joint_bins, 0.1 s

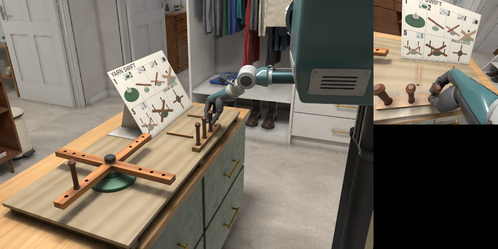R joints -40 38 29 116 39 -46 43, 358 -420 107, 23 29 -93, 79 -61 0, 6, tips 15 34 124, 24 54 125, 7 56 125, -10 40 59, -21 40 53. Torso joints 683. Base. Camera 169 756 619, 22 -89 -40, -98 -22 -4

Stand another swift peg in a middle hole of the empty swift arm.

128 128 128 128 128 128 128 0 128 128 128 128 128 128 128 128 128 128 128 128 129 127 129 128 128 128 128
